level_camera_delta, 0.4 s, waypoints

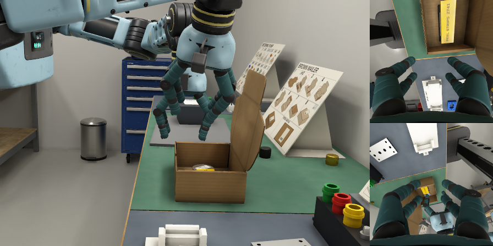R 21 112 628, -11 92 38, -98 -17 12, 39, tips 18 -28 131, 19 28 131, -19 28 131, -19 -27 132. L 7 197 794, 1 100 1, 100 -1 -7, 60, tips 19 38 131, 19 -38 131, -19 -38 131, -19 38 131. Base. Camera 357, 1 22 98, 100 -4 0

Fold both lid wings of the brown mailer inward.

R512502511499500501499t500500500i500500500m500500500r500500500 L511503511499499501501t500500500i500500500m500499500r500501500 B502502502
